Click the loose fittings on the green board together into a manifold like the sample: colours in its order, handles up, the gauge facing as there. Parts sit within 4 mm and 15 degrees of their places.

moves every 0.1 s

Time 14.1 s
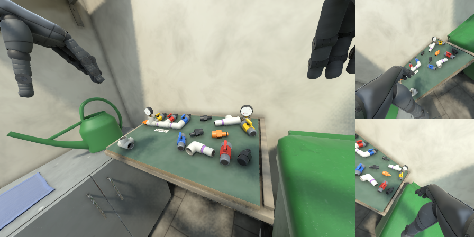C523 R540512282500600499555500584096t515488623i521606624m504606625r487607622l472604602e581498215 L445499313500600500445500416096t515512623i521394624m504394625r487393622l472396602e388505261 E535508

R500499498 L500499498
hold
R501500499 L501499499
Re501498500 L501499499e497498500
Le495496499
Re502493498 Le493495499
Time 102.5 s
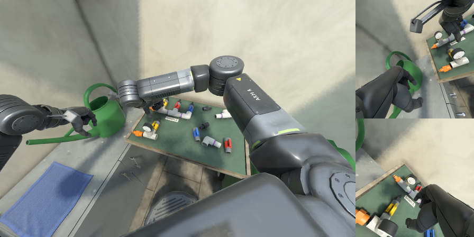C550 R475611352514599497521500598033t515514624i515580626m506543574r490540566l479539559e541550336 L416601322500600500498500400023t515481625i515429625m506456574r490460565l479461559e377587239 E480549

R552507511500495502500e555497502 L527533527500510500500
R552507511500495502500e556499499 L527533527500510500500
R552507511500495502500 L527534527500509500500
R552506511500496502500 L527532527501509500500
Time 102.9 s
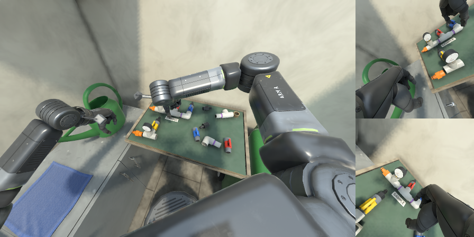C550 R496614357511599498514501599033t515514624i515580626m506543574r490540566l479539559e565549335 L426615333500600499484499401024t515480624i515426626m506457574r490460566l479461560e384594247 E480549

R551506511501496502500 L526530526501509500500
R550507511501495501500 L523529524501508500500
R551507511500495501500 L518523518501506500500
R551507511500495502500 L511514511501504500500
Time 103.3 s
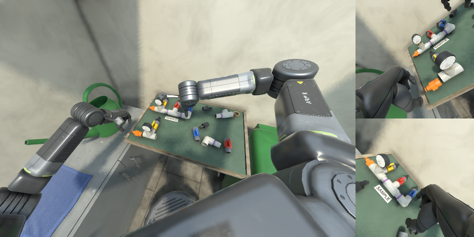C550 R516617362508600499508500600033t515514624i515580626m506543574r490540566l479539559e588551328 L436627343500600499473499404024t515480624i515426626m506457574r490460566l479461560e391599255 E480549

R551507510500495502500 L505506505
R550506510500495502500
R550506510501495502500e541501466
R550506511501495502500
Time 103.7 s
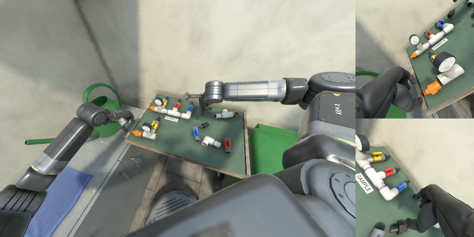C550 R537620367505600500500500600033t515514624i515580626m506543574r490540566l479539559e607553315 L437629345500600500471500404024t515480624i515426626m506457574r490460566l479461560e392600256 E480549

R549506511500495502500
R551507511500495502500
R550506511500495502500
R550506511500496502500
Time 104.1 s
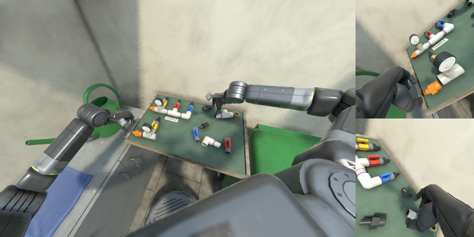C550 R558624372502600500493500600033t515514624i515580626m506543574r490540566l479539559e619555300 L437630345500600500471500404024t515480624i515426626m506457574r490460566l479461560e392600256 E480549

R548505510500496502500
R544505509501496501500
R533504507501496501500
R522502505
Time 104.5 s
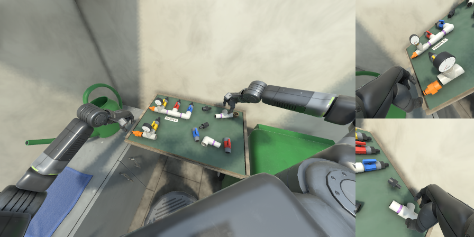C550 R576627376500600500487500599033t515514624i515580626m506543574r490540566l479539559e625555291 L437629345500600500471500404024t515480624i515426626m506457574r490460566l479461560e392600256 E480549

R510500502500499500500
hold
hold
hold
hold
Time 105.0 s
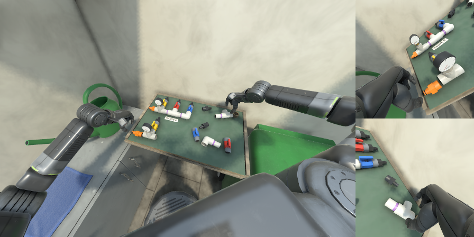C550 R579627377500600500486500599033t515514624i515580626m506543574r490540566l479539559e625555290 L437629345500600500471500404024t515480624i515426626m506457574r490460566l479461560e392600256 E480549

hold
R498499498 L499499498
R497499498
hold
R499498499
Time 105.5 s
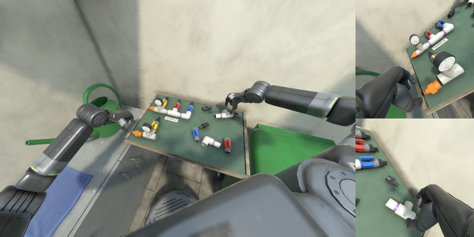C550 R578627376500600500486500599033t515514624i515580626m506543574r490540566l479539559e625555291 L437629345500600500471500404024t515480624i515426626m506457574r490460566l479461560e392600255 E480549

hold
hold
R497501499 L501501499
R494504498 L503503498
R490509497 L506508496
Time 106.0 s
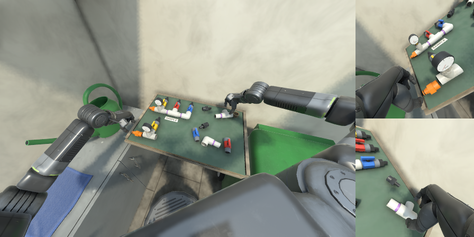C550 R577628376500600500486500599033t515514624i515580626m506543574r490540566l479539559e625555291 L437630345500600500471500404024t515480624i515426626m506457574r490460566l479461560e392600255 E480549

R488514497 L508512495
R488518497 L508516496500499501500
R490519498500499500500 L506517497
R495519499 L503517498
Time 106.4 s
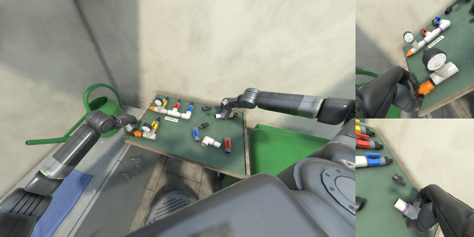C550 R572636376500600500485500599033t515514624i515580626m506543574r490540566l479539559e623556295 L441637343499600500472500404024t515480624i515426626m506457574r490460566l479461560e394604254 E480549

R498517499 L501516498
R500512499 L499511499
R499507498 L499506499
R499502499 L499502499
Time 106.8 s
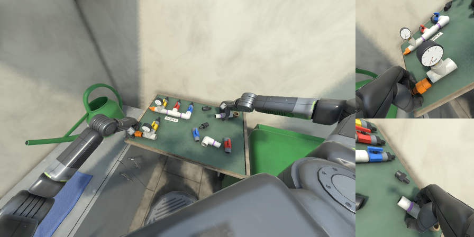C550 R572641375500600500485500599033t515514624i515580626m506543574r490540566l479539559e621558297 L441642343499600500472500404024t515480624i515426626m506457574r490460566l479461560e395605253 E480549

hold
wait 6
Rt500505500i500495500 Lt500495500i500506500
Rt500506500 Li500507500
Ri500495500 Lt500495500i500507499
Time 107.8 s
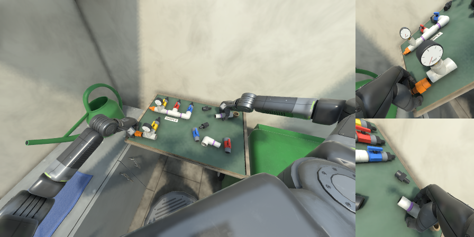C550 R572641376500600500485500599028t515517624i515576626m506543574r490540566l479539559e621558297 L441642343499600500472500404018t515477624i515431626m506457574r490460566l479461560e395606253 E480549

R500499499t500504500i500494500 Lt499496500i500507499
Rt500503500i500494500 Lt499496500i500506500
Rt500503500i500494499 Lt500496500
Rt500504500i500494499 Lt500496500i500505500
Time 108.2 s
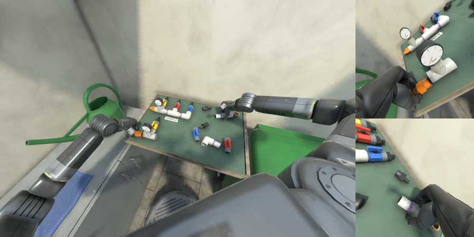C550 R573642376500600500485500599020t515521624i515570626m506543574r490540566l479539559e621558297 L441642343499600500472500404010t515472624i515438626m506457574r490460566l479461560e395606253 E480549

Ri500495500 Lt500496500i501506500
Rt500501500i500499500 Lt500499500i500502500
Rt500507498i501494498m500500499r500500498l500500499 Lt501493498i501508497m500500499r500500499l500500499
Rt501514497i502487496m500500497r500500497l500500497 Lt501486496i502514495m500500497r500500497l500500497
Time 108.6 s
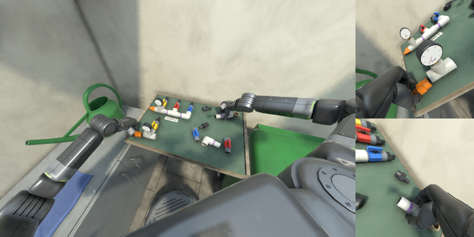C550 R573642376500600500485500599018t515523624i515568625m506543574r490540566l479539559e621558297 L441642343499600500472500404007t515471625i516440626m506457574r490460566l479461560e395606253 E480549

Rt501517496i502484496 Lt502482494i503516493
Rt501516496i502485496m500500497r500500497l501501497 Li503515494m500500497r500500497l501500497
Rt501517496i502484496m500500497r500500497 Lt502482494i503516494m500500497r500500497
Rm500500497l501501498 Lm500500497r500500497l501499498
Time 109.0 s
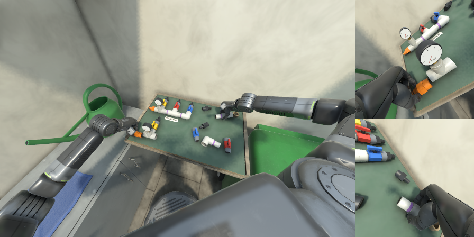C550 R573642376500600500485500599016t515524624i516567625m506543570r490540562l479540555e621558297 L441642343499600500472500404005t515469624i517441625m506456570r490460562l479461556e395606253 E480549

Rm500500497r500500497l500500498 Lm500500497r500500497l500500498
hold
R499498499m500500497r500501497l500500498 Lm500500497r500499497l500500498
R499494499
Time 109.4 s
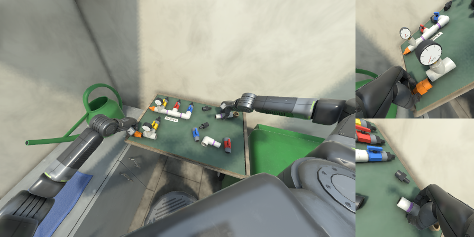C550 R573642376500600500485500599016t515524624i516567625m506543567r490540559l478541553e621558297 L441642343499600500472500404005t515469624i516441625m506456567r491460559l479460554e395606253 E480549

R499490499m500500497r500501498l500501498 Lt503483495m500500497l500499498
R498484496500502500500 Lr499499498
R496481491500505500500
R490485481500510500500t502516496m500501499r500501499 Lm500499498r499499499l500499499
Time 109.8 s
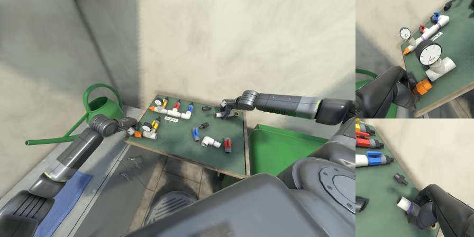C550 R572636374500600500488500599016t515524624i516567625m506543564r490541557l478541551e623557295 L441642343499600500472500404005t515469624i516441625m506456564r490458556l478459552e395606253 E480549

R485492470500516500500
R482501465500519500500
R483508467500518500500m500501499r500501499e496500509
R486512475500513500500
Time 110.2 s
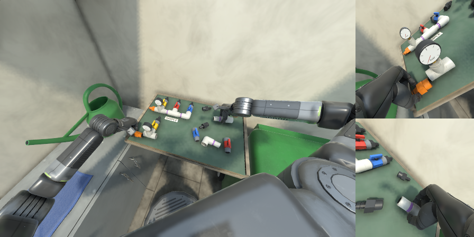C550 R566637362500600500512500599017t516524624i516567625m506545563r490542556l478542551e623557295 L440642343499600500472500404006t515469624i516441625m506455562r490458556l478459551e395606253 E480549

R492512486500508500500
R496511493
R499507497
hold
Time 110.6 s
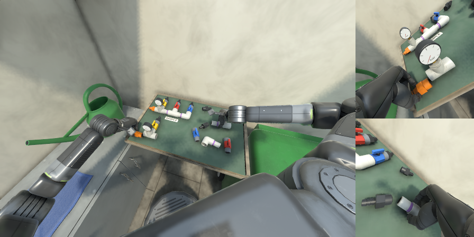C550 R564641358500600500519500598017t516524624i516567625m506545562r490543556l478542551e621558298 L441642343499600500472500404006t515469624i516441625m506455562r490458556l478459551e395606253 E480549

R499500499
R499499499500501499500
hold
R499498499500500500500
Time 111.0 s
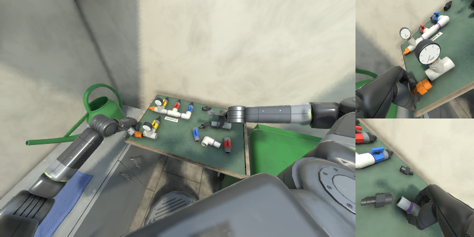C550 R564642358500600500520500598017t516524624i516567625m506545562r490543556l478542551e620558299 L441642343499600500472500404006t515469624i516441625m506455562r490458556l478459551e395606253 E480549

Rt501510498i501491498
Rt500502500i500498500
R499499499t500499500i500501500
Rt500499500i500501500
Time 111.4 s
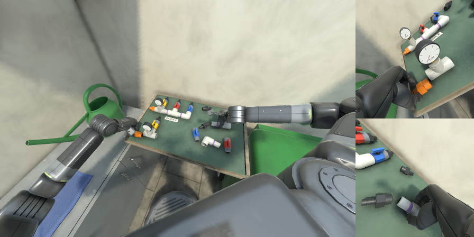C550 R564641358500600500520500598019t515523624i516568626m506545562r490543556l478542551e621558298 L441642343499600500472500404006t515469624i516441625m506455562r490458556l478459551e395606253 E480549

Rt500498500i500502500
Rt500498500i500502500 Lt504482494r500499500
Rt500493500i500508500m500499503r500499502l500499501
Ri500508500m500498507r500499504l501497503
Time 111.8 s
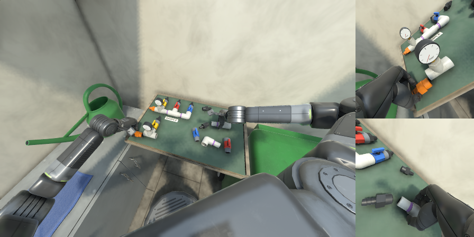C550 R564642358500600500520500598024t515519624i516572626m506545563r490542556l478541551e621558298 L441642343499600500472500404006t516469624i516441625m506455562r490457556l478459551e395606253 E480549

Rm500499508r500497505l501498505
Rm500499507r500499506l500499503
Rm500500505l500500502
Ri499501500r500501503l500500502
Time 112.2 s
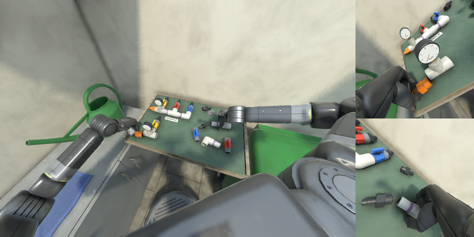C550 R564642358500600500520500598031t515515624i516578626m506543572r490540563l478539556e621558298 L441642343499600500472500404006t517469624i516441625m506455562r490457556l478459551e395606253 E480549

R500497499r500500502
R500494499m500500501r500500502l501500502
R499489499
R499484499l500500502
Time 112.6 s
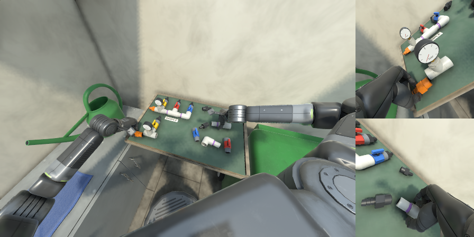C550 R564640358500600500520500598031t515515624i515579626m506543574r490541566l479539558e621557298 L441642343499600500472500404006t517469624i516441625m506455562r490457556l478459551e395606253 E480549

R499482499
R500485500l500500501 Lt501483495
R499490499
hold
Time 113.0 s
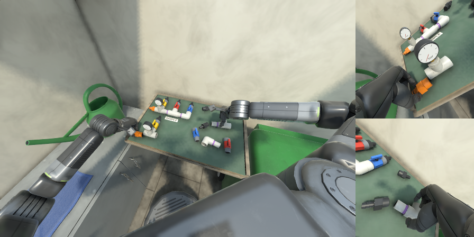C550 R564634358500600500520500598031t515515624i515579626m506543574r490541566l479539559e622557296 L441642343499600500472500404006t516469624i516441625m506455562r490457556l478459551e395606253 E480549

R499497499
hold
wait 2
Rt500499500i501503500m500500502
Rt499491501i503511501m499503518
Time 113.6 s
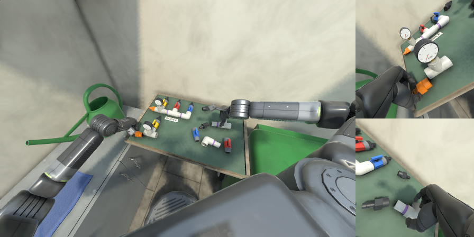C550 R564634358500600500520500598032t515514624i515579626m506543575r490541566l479539559e622556296 L441642343499600500472500404006t516469624i516441625m506455562r490457556l478459551e395606253 E480549

Rt499482500i505520500m498518538
Rt500477499i506521499m499551545
Rt500482498i506515498m501554531
Rm502542510
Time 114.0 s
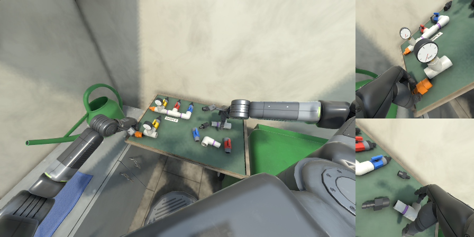C550 R564634358500600500520500598090t515491624i522604625m505587625r490541566l479539559e622556296 L441642343499600500472500404006t516469624i516441625m506455562r490457556l478459551e395606253 E480549

Rm501519500
hold
Rt500501501i500498501m500498500
R500496499500499500500t500507501i500493500m500491500
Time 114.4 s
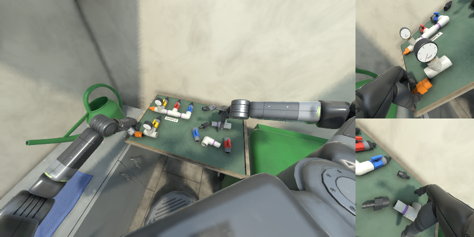C550 R564634358500600500520500598096t515488623i523604625m506605625r490541566l479539559e622556296 L441642343499600500472500404006t516469624i516441625m506455562r490457556l478459551e395606253 E480549

R499493499500496500500t500512501i500489500m500488500
R499491500500490499500t500514501i500489500m500488500
R498492499500483498500i500489500m500488500
R497494499500476497500i500488500m500488500
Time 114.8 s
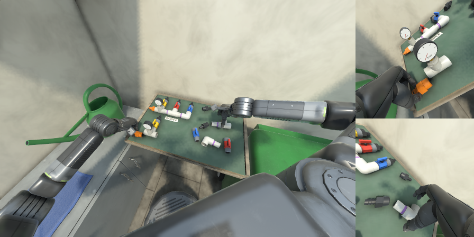C550 R563631358501600500506500600071t515504626i523589626m506589625r490541566l479539559e624556293 L441642343499600500472500404006t516469624i516441625m506455562r490457556l478459551e395606253 E480549

R497496499501472496500t500503498i500491500m500495500
R497497499501469497500t500508500m500495500
R497497499501469497500t500503500i500499500m500498500
R497497499502469497500i500499500m500499500
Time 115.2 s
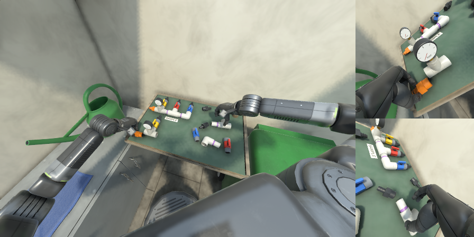C550 R562630358506600502465500594057t515509625i523581626m506581625r490541566l479539559e626555288 L441642343499600500472500404006t516469624i516441625m506455562r490457556l478459551e395606253 E480549

R497498499502469497500t500504500m500499500
R497498499502468497500
R497497499503468497500t500501500
R497497498503468497500t500506500i500497500m500496500r500500499l500500499
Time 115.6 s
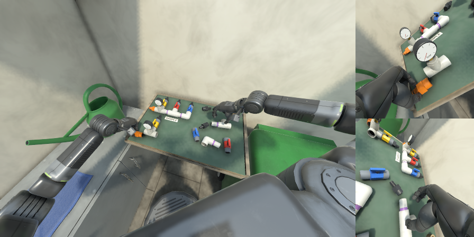C550 R561630358508599508428500569054t515512625i523580626m506581625r490541566l479539559e627555286 L441642343499600500472500404006t516469624i516441625m506455562r490457556l478459551e395606253 E480549

R498498498503468498500t500501500i501500500m501500500r500499500l501500500
R498498498503468498500t500501500i500501500
R497498499503469498500r500500501l500500501
R497497499504468499500
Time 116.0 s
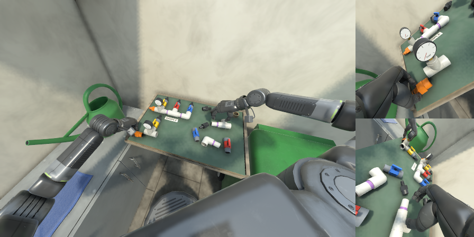C550 R561629358505599515405500532052t515514625i523580626m507580625r490540566l479539559e626555288 L441642343499600500472500404006t516469624i516441625m506455562r490457556l478459551e395606253 E480549

R497497499504468500500
R498497498503468500500
R497498499503468500500
R498498499504468500500e491499518
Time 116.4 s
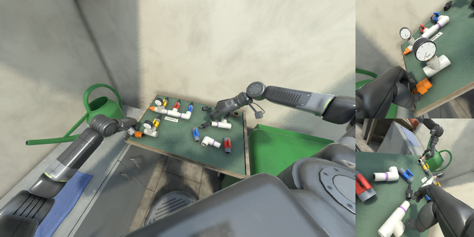C550 R560628358497598521401500487052t515513625i523580626m507580625r490540566l479539560e623556293 L441642343499600500472500404006t516469624i516441625m506455562r490457556l478459551e395606253 E480549

R498498499504468500500
R498497500503469501500
R499498499503469501500
R499498500503469502500e486499521
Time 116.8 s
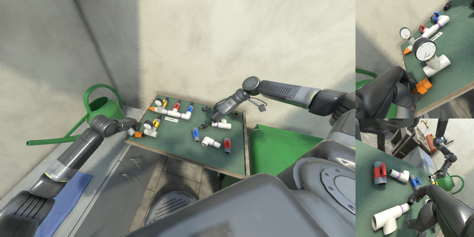C550 R559628358486597522417500445052t515513625i523580626m507580625r490540566l479539560e619557301 L441643343499600500472500404006t516469624i516441625m506455562r490457556l478459551e395606253 E480549

R499498500503468502500
R498497500502468502500
R498497500502469502500
R498498500502470503500
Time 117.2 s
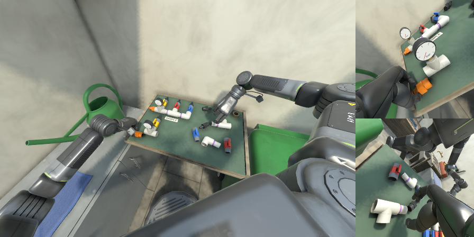C550 R558627358474595516449500414052t515513625i523580626m507580625r490540566l479539560e612556309 L441642343499600500472500404006t516469624i516441625m506455562r490457556l478459551e395606253 E480549

R499498500502471503500
R499498500501477502500
R498498500500485501500
R499498499500492500500
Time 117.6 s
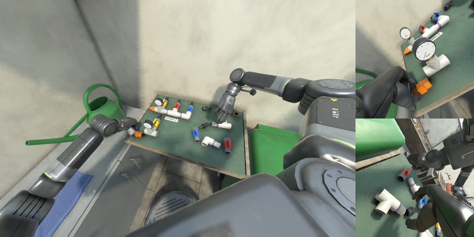C550 R558627359466594507480500402052t515513625i523580626m507580625r490540566l479539560e606557315 L441642343499600500472500404006t516469624i516441625m506455562r490457556l478459551e395606253 E480549

hold
hold
R499499499 Lt503482494i502516494
hold
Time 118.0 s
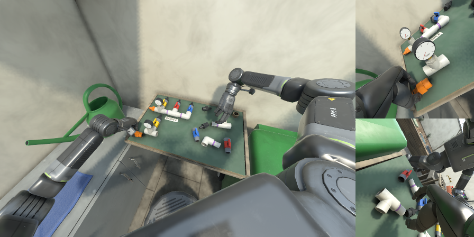C550 R558627359466594506482500402052t515513625i523580626m507580625r490540566l479539560e606557316 L441642343499600500472500404006t516469624i516441625m506455562r490457556l478459551e395606253 E480549

hold
R502502498
R505505497e501497499
R510510496e503500497
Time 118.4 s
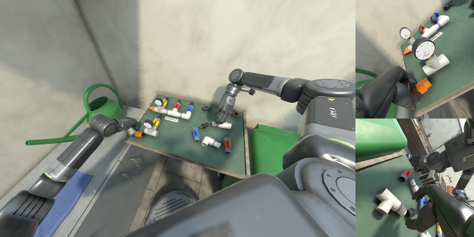C550 R559628358466594506482500402052t515513625i523580626m507580625r490540566l479539560e606557316 L441642343499600500472500404006t516469624i516441625m506455562r490457556l478459551e395606253 E480549

R512514496e503504497
R512520496e502507497
R508520497e499507500
R504520497e497508502
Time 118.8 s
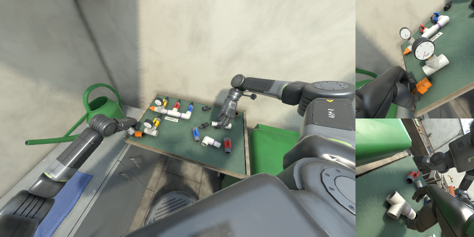C550 R563636357466594506482500402052t515513625i523580626m507580625r490540566l479539560e606559315 L441642343499600500472500404006t517469624i516441625m506455562r490457556l478459551e395605253 E480549

R501517499e495507504
R500512499
R499506499
R499502498 Lt501482494
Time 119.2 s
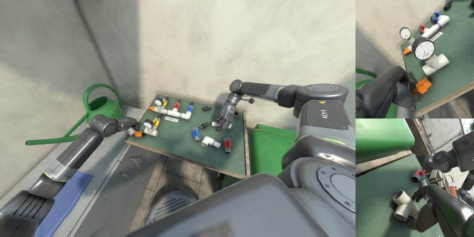C550 R564642357466594506482500402052t515513625i523580626m507580625r490540566l479539560e605562316 L441642343499600500472500404006t517469624i516441625m506455562r490457556l478459551e395606253 E480549

hold
hold
hold
Rt500505500i500495500m499495500
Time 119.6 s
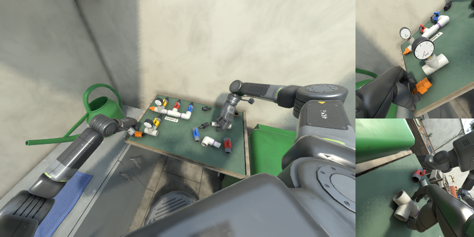C550 R564642357466594506482500402052t515514625i523580626m507580625r490540566l479539560e605562316 L441642343499600500472500404006t516469624i516441625m506455562r490457556l478459551e395606253 E480549

hold
R500499499t500505500i500495500m500495500
Rt500505500i500495500m500495500
Ri500495500m500495500
